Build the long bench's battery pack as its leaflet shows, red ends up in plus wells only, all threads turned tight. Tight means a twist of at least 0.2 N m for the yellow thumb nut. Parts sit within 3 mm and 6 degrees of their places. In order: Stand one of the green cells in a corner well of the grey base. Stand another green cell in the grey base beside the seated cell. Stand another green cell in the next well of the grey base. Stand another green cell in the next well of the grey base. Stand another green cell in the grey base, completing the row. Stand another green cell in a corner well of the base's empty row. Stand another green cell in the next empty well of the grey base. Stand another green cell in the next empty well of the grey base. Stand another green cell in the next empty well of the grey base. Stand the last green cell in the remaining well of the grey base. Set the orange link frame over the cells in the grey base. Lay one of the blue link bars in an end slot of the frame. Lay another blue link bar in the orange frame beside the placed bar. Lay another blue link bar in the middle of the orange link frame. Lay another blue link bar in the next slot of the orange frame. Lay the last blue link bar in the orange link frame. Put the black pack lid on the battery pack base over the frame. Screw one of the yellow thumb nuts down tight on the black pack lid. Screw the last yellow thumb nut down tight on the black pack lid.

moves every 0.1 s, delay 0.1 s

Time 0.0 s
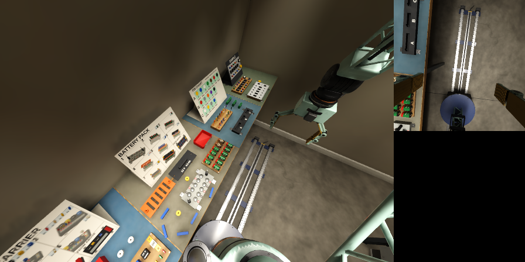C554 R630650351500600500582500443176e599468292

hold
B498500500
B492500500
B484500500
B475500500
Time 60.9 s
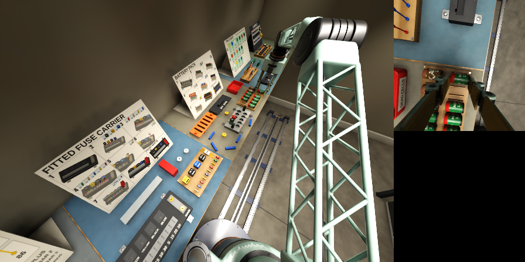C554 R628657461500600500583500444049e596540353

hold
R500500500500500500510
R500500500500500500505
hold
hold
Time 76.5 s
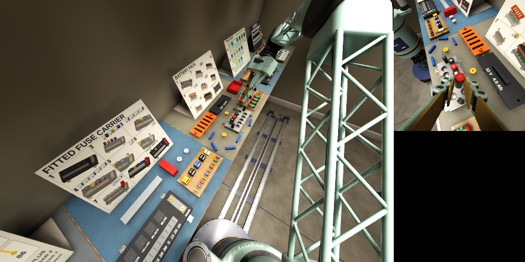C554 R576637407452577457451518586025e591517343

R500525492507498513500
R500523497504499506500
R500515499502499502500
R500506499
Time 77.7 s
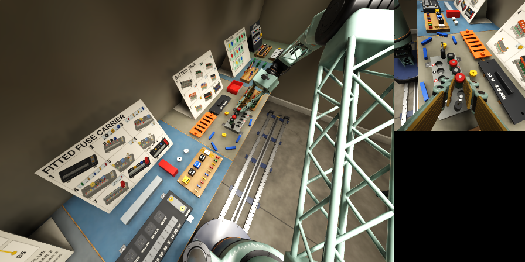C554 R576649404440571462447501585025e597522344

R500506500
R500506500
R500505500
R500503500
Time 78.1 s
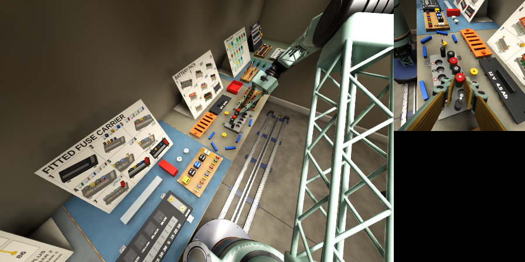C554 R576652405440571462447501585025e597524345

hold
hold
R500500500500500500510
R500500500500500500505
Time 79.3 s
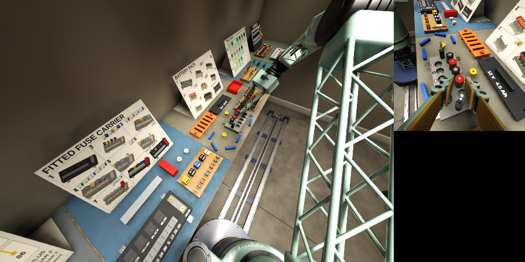C554 R576647404439571464454506589030e597520343

R506467504486524494500
R508466506482530493500
R511467507480534493500
R516476510479535494500
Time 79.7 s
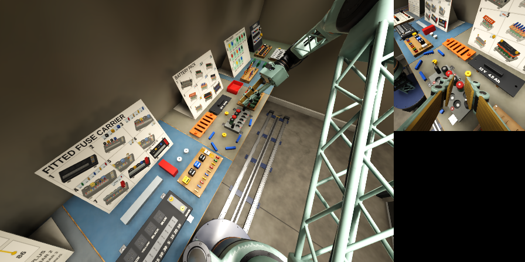C554 R580632407433570474497532595030e601510335

R519486515478535496500
R522495519477535497500
R524499520476536498500
R524501520476536499500
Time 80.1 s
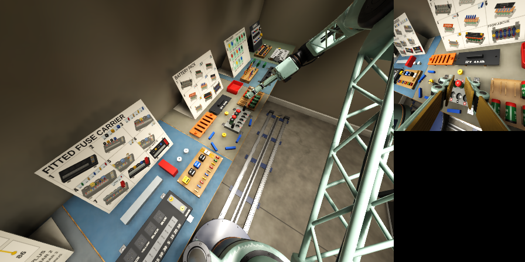C554 R589628414428568488545560566030e609510332

R524501520476535500500
R524501520476535501500
R524501520476535502500
R524501520476535503500
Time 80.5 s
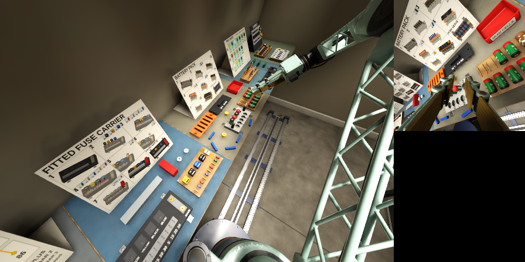C554 R600628423424565501565575508030e617514331

R524501520475535504500
R524501520475535505500
R523501520476534506500
R523501520476534508500
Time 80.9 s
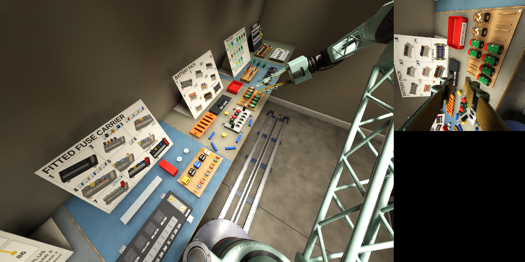C554 R610628432424563516548571448030e623517329

R523502520475535510500
R523505519475535511500
R519512517475535512500
R515526514475535513500
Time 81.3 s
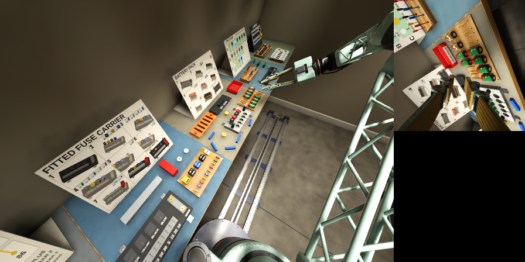C554 R620630440426560530500545411030e628520328

R511535509475534514500
R508536506478531514500
R505532503483526511500
R502527501488518508500
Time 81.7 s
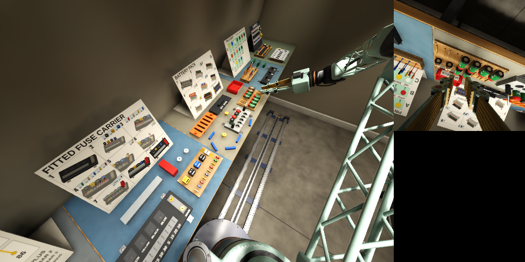C554 R624645443430557543453509412030e632524328

R500519500491512505500
R500510500
R499502500
hold
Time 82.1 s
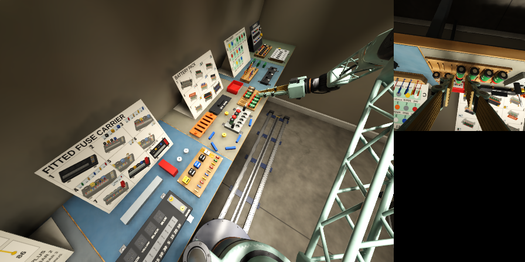C554 R624650443432557546444500417030e632525329

hold
hold
hold
R500502500
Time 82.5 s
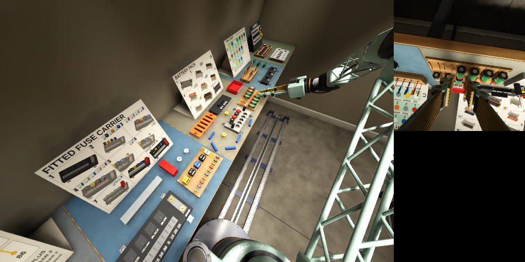C554 R624650443432557546444500417030e632525329

R500504500
R500505500
R499505500
R499506500
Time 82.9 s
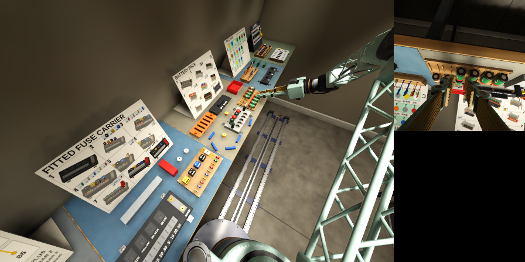C554 R624652443432557546444500417030e632526329

R499506501
R500506500
R500506500
R500506500
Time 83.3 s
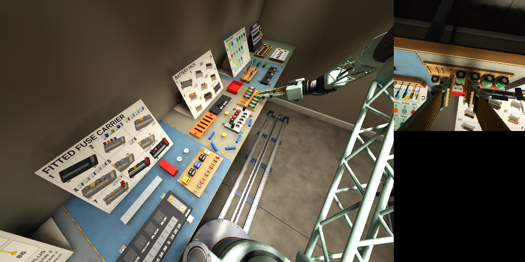C554 R623655443432557546444500417030e633528330

R500505500
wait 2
R500500500
hold
R500500500500500500487
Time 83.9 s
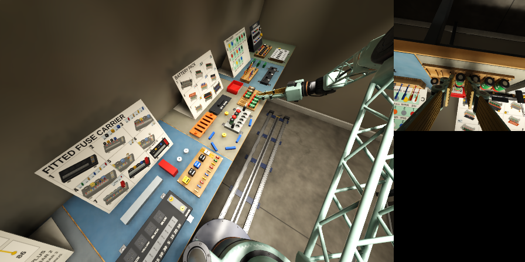C554 R623656443432557546444500417030e633529330

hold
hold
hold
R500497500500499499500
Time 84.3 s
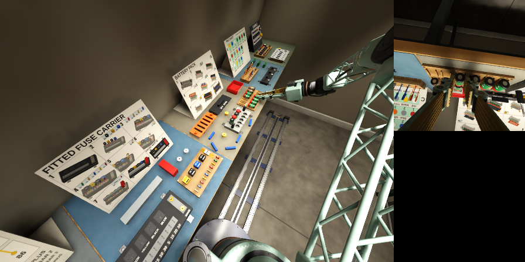C554 R623656443432557546444500417025e633529330

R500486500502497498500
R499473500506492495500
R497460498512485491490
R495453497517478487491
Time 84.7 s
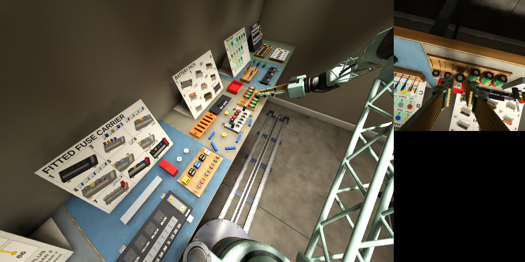C554 R623645443431558544455513412026e631522328

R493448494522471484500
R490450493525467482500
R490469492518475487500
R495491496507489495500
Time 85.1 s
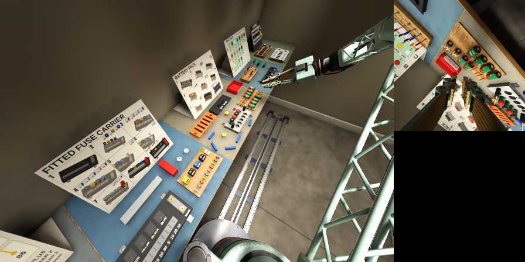C554 R619625440430563534500548412017e625512325

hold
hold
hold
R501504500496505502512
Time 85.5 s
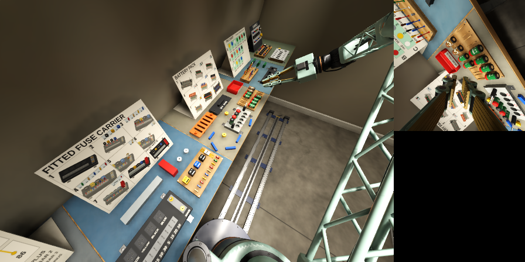C554 R619626440430563533502549413017e625513325

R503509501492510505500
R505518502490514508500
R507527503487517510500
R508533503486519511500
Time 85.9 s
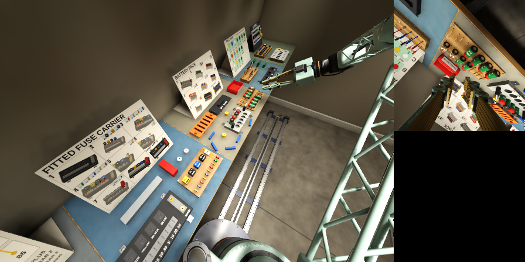C554 R621633441430561537480533408029e628516326

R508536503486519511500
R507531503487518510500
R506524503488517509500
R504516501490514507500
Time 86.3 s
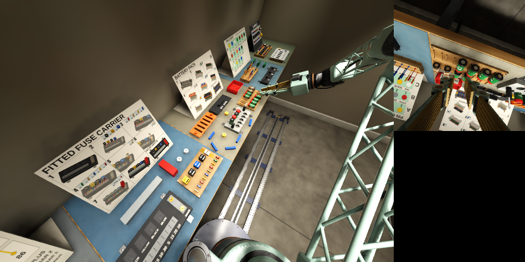C554 R624647442431558544452509413029e632524328

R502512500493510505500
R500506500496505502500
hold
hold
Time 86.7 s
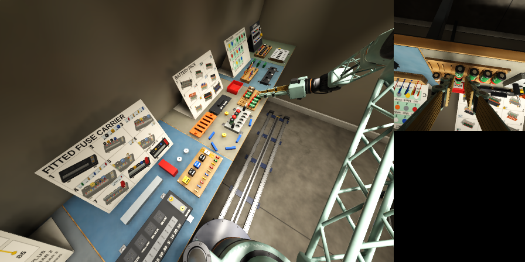C554 R624650442432557546443500418029e632524328

R500500500
R501502501
R501505502
R501506501
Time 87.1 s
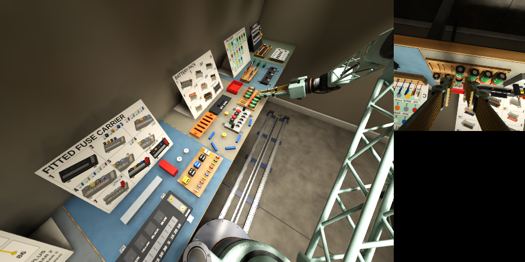C554 R625651442433558546444500417029e633525329

R501505501
R501504501501499500500
R501505501
R501506501500500500500
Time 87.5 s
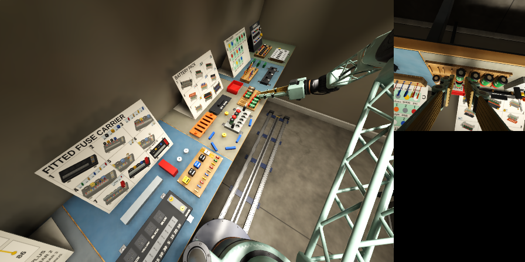C554 R625653443432557546445501417029e633527329

R500506500
R500507500
R500505500
hold
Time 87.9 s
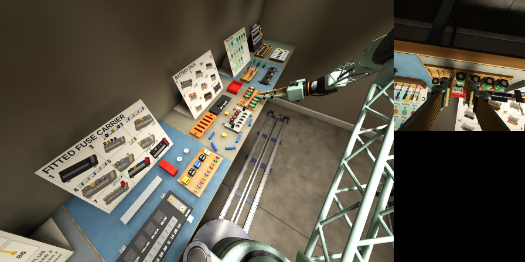C554 R625656443432557546444500417029e634529330

R500500500
hold
hold
R500500500500500500488
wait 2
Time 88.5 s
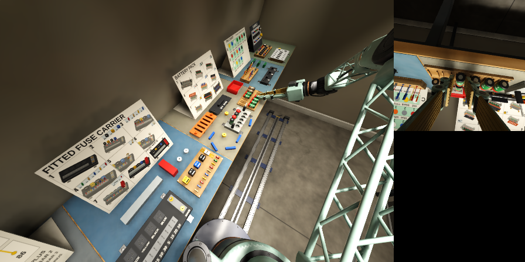C554 R625656443432557546444500417029e634529330

hold
hold
hold
hold
hold
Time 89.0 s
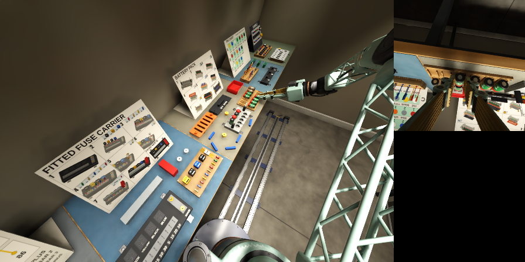C554 R625656443432557546444500417025e634529330

R500495501501499499500
R500484501503496497490
R499470499507491494500
R497459498512484490500
R494451496518476486500
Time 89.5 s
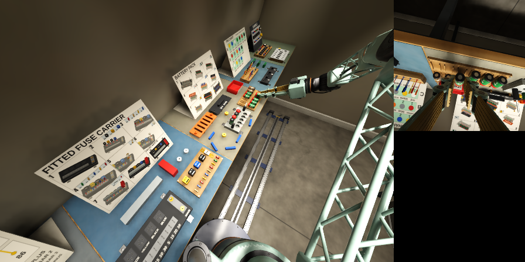C554 R625647443432558544453511412025e631522328

R492446494523470483500
R488452491525466483500
R483469488525465484500
R479486485525466486500
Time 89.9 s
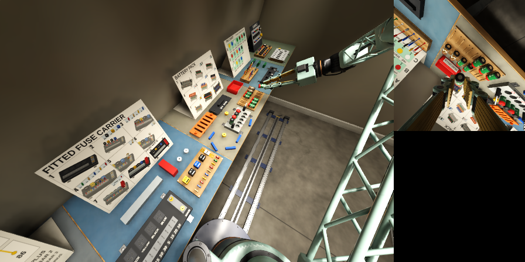C554 R621626440430563533502549413025e625512325

R478495483525467487500
R478498482523467488500
R477500482522466488500
R477499482523465489500
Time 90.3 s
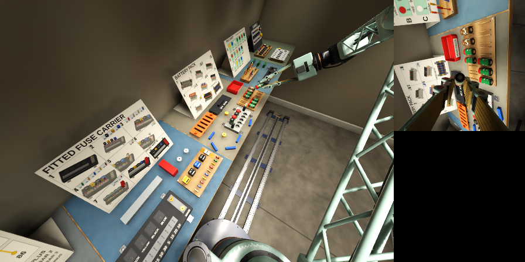C554 R611623432430567523551570450025e619506324

R477499482523465490500
R477500482522466491500
R477499482522465492500
R477499482523464493500
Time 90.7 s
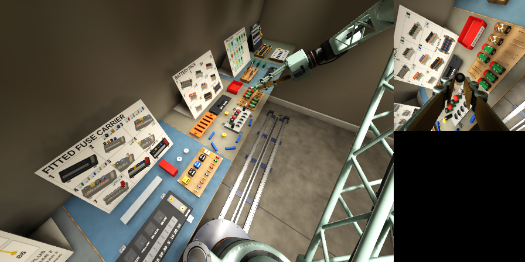C554 R601623424431572512573568509024e612501324

R477499482523464494500
R476499481522463495500
R476499482521463495500
R478504484521463496500
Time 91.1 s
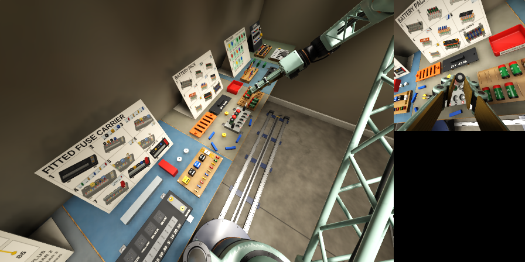C554 R590623416435576501556547568024e604496323

R481512487521463497500
R486521490519464499500
R490529494518464499500
R493532497516468500500
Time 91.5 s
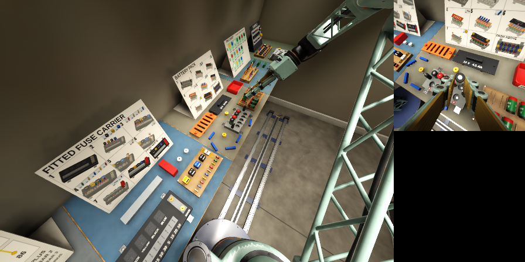C554 R583630411440579491510519598024e598499328

R494532497513475500500
R497529498510482499500
R499525499507490499500
R500517500503496500500
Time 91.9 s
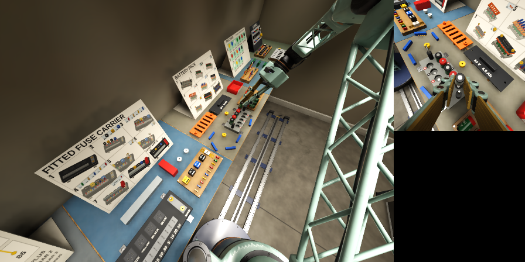C554 R581643410444582484475501597025e597505333

hold
R500501500
R500499499500500499500
hold
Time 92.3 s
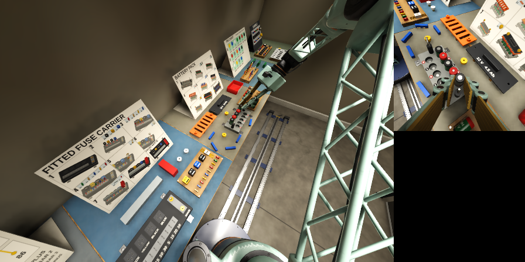C554 R581646410445582485473500596025e597506334

hold
R500501500
R500503500
R500505500
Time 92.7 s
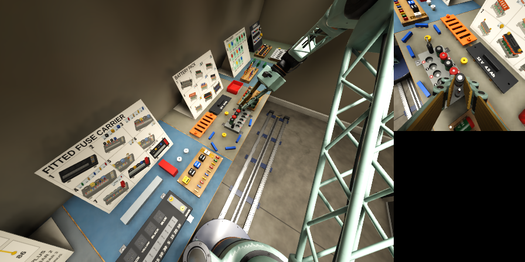C554 R581647410445582484473500596025e596506334

R500506500
R500506500
R500508500
R499500500
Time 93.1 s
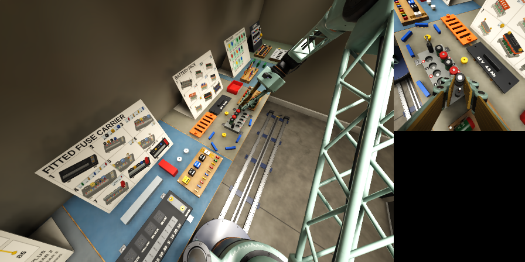C554 R581648410444581484472500596025e597507335

R498499500500500499500
hold
hold
R501500500
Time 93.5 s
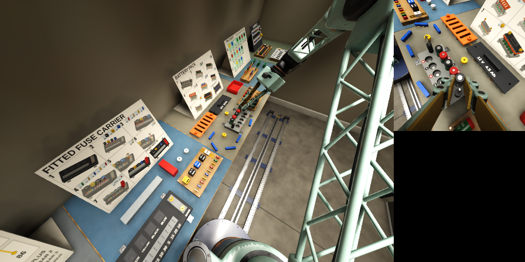C554 R581648410445582484472500596025e597506334

hold
R500498500
R500495500
R500494500
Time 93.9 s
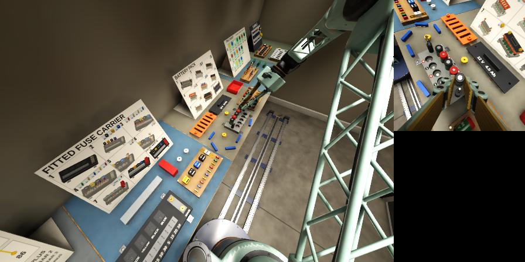C554 R581647410445582484473500596025e597506334

hold
hold
R500500500
hold
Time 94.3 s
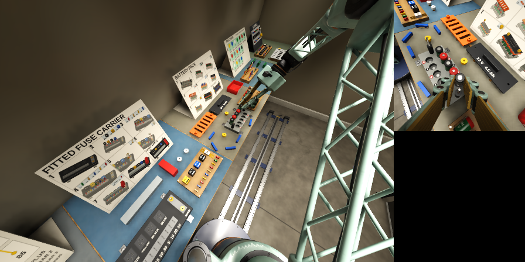C554 R581646410445582484472500596025e596506334

R500499500500500498500
R500499500501500495500
R499498500502500493500
R498497500502500491500
